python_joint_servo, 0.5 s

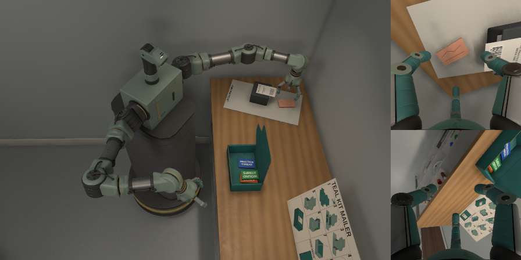R joints 125 67 -118 113 -95 71 157, 494 -296 1062, 33 33 -88, 62 63 47, 81, tips 0 -49 146, 42 24 147, -42 24 147. L joints 95 54 -95 40 129 -111 58, 547 588 973, 0 0 -100, -81 -59 0, 105, tips 0 60 147, 53 -30 147, -52 -30 147. Torso joints 364. Base. Camera 790 -745 2356, -32 47 -82, 82 57 0
right.servo_j([2.174, 1.164, -2.064, 1.966, -1.653, 1.245, 2.744])
right.gripper.move(0.081)
right.move_thumb(0.000, -0.049, 0.146)
right.move_index(0.042, 0.024, 0.147)
right.move_middle(-0.042, 0.024, 0.147)
left.servo_j([1.652, 0.936, -1.662, 0.699, 2.254, -1.936, 1.019])
left.gripper.move(0.105)
left.move_thumb(0.000, 0.060, 0.147)
left.move_index(0.053, -0.030, 0.147)
left.move_middle(-0.052, -0.030, 0.147)
torso.move(0.364)
base.move(0.000, 0.000, 0.000)

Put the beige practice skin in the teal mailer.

right.gripper.move(0.082)
right.move_thumb(0.000, -0.050, 0.147)
right.move_index(0.042, 0.024, 0.146)
right.move_middle(-0.042, 0.025, 0.146)
left.servo_j([1.476, 0.926, -1.625, 0.678, 2.172, -1.735, 0.913])
left.gripper.move(0.089)
left.move_thumb(0.000, 0.054, 0.147)
left.move_index(0.046, -0.026, 0.147)
left.move_middle(-0.044, -0.025, 0.147)
